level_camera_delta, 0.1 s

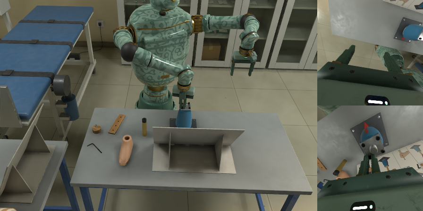R 142 962 1200, 1 100 -1, 97 -1 -22, 8. L 449 805 1290, 0 100 -1, -100 0 3, 85. Base. Camera 1868, 1 62 78, 100 -1 0

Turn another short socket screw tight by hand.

R502499500500556499492 L500500500 B500500500
